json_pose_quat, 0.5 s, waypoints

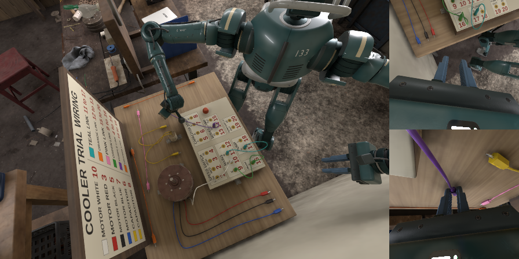R 346 -443 778, -10 -51 -86, 98 -20 0, 12. L 420 263 980, 9 -51 -85, -98 -19 0, 25. Base. Camera 698 -46 1598, -35 -23 -91, -40 91 -8
{"right": {"position": [0.346, -0.443, 0.778], "rotation": [0.170, 0.746, 0.610, -0.207], "gripper": 0.012}, "left": {"position": [0.420, 0.263, 0.980], "rotation": [0.174, 0.742, -0.614, 0.207], "gripper": 0.025}, "base": [0.000, 0.000, 0.000]}

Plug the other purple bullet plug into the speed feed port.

{"right": {"position": [0.373, -0.385, 0.852], "rotation": [0.137, 0.795, 0.584, -0.092], "gripper": 0.000}, "base": [0.000, 0.000, 0.001]}
